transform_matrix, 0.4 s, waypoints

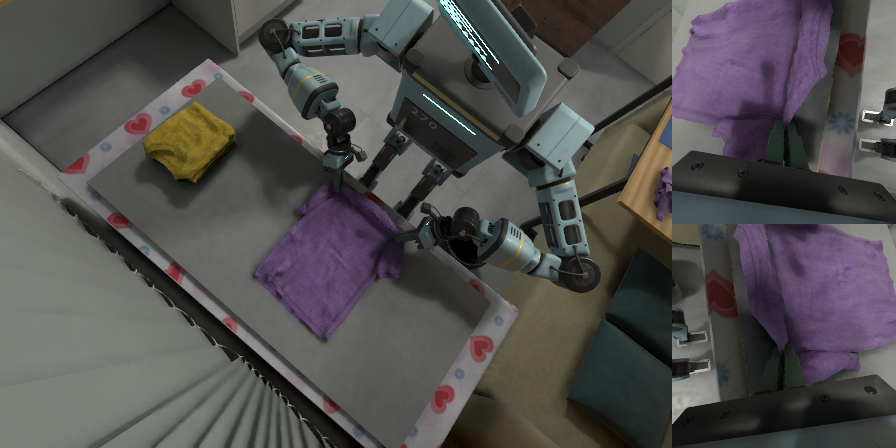R 378 -127 44, 40 46 -79, 89 0 45, 5. L 380 121 45, 41 -48 -77, -88 0 -47, 4. Base. Camera 828 15 1086, -32 -6 -95, -62 77 16
right matrix: -0.214 0.891 0.401 0.378 0.887 0.004 0.462 -0.127 0.410 0.455 -0.791 0.044; gripper: 0.005
left matrix: -0.224 -0.885 0.409 0.380 -0.876 -0.002 -0.483 0.121 0.428 -0.466 -0.774 0.045; gripper: 0.004
base: 0.000 0.000 0.000

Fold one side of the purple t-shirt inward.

right matrix: -0.220 0.891 0.398 0.377 0.885 0.011 0.465 -0.129 0.410 0.455 -0.791 0.044; gripper: 0.029
left matrix: -0.225 -0.890 0.397 0.379 -0.879 0.010 -0.476 0.122 0.420 -0.456 -0.785 0.046; gripper: 0.030
